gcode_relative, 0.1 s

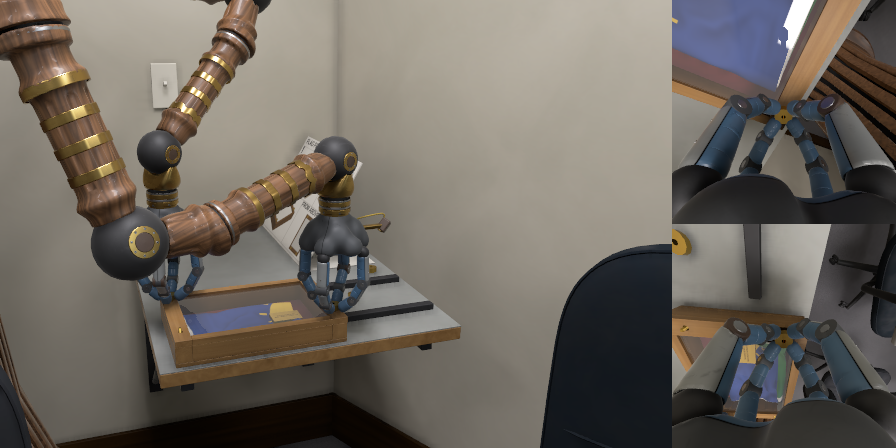R 597 -170 69, -1 0 -100, -65 -76 0, 20, tips 0 -20 177, 20 0 178, 0 20 177, -20 0 177. L 305 -15 70, 0 -1 -100, -35 -94 1, 20, tips 0 20 177, 21 0 178, 0 -20 176, -19 0 177. Base. Camera 154 -1293 587, 35 89 -29, 93 -37 1

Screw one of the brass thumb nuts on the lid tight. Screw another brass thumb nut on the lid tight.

T1 G91 G1 X0.0 Y0.0 Z0.0 A0.0 B0.0 C0.0 S5.7
T1 M100 (thumb) 0.0 -5.1 3.0
T1 M100 (index) 9.1 0.0 6.1
T1 M100 (middle) 0.8 7.4 3.6
T1 M100 (ring) -8.3 1.0 5.2
T2 G91 G1 X0.0 Y0.0 Z0.0 A0.0 B0.0 C0.0 S5.6
T2 M100 (thumb) 0.0 5.1 3.0
T2 M100 (index) 9.2 -0.7 5.1
T2 M100 (middle) -0.8 -6.3 3.3
T2 M100 (ring) -7.1 -0.1 5.1
